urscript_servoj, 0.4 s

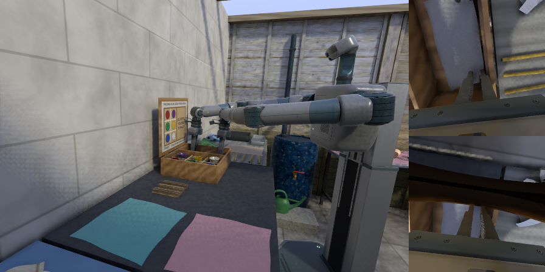R joints 83 30 -90 62 -97 81 -132, 779 -280 51, 7 -2 -100, -27 -96 0, 18. L joints 82 -15 -92 61 -101 84 -118, 603 -233 52, 7 -2 -100, -27 -96 0, 18. Torso joints 679. Base. Camera 680 1014 409, 2 -98 -19, -100 -3 4
servoj([1.4531, 0.5233, -1.5686, 1.0834, -1.6891, 1.4198, -2.3021]) # right
rq_move(219) # right
servoj([1.4340, -0.2690, -1.6055, 1.0634, -1.7566, 1.4674, -2.0665]) # left
rq_move(219) # left
set_torso([0.679])
set_base([0.000, 0.000, 0.0000])

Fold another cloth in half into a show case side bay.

servoj([1.4757, 0.5256, -1.5630, 1.0893, -1.6792, 1.4447, -2.3008]) # right
servoj([1.4579, -0.2669, -1.5915, 1.0690, -1.7400, 1.4859, -2.0663]) # left
set_base([0.000, 0.000, -0.0005])
